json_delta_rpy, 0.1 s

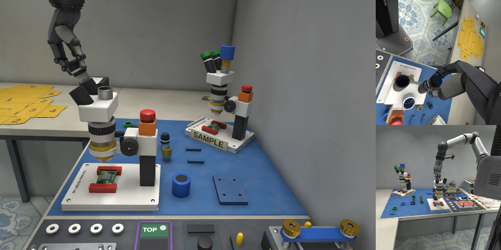R 386 -90 294, 14 -43 -89, -4 90 -44, 24, tips 13 21 104, 20 58 105, 6 57 105, -8 36 47. Base. Camera 63 -561 413, 79 46 -42, 53 -85 7

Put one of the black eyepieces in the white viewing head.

{"arm": {"position": {"x": 1.1, "y": -1.8, "z": -3.8}, "rotation": {"roll": 0.1, "pitch": -0.2, "yaw": 0.0}, "grip": 0.11}}
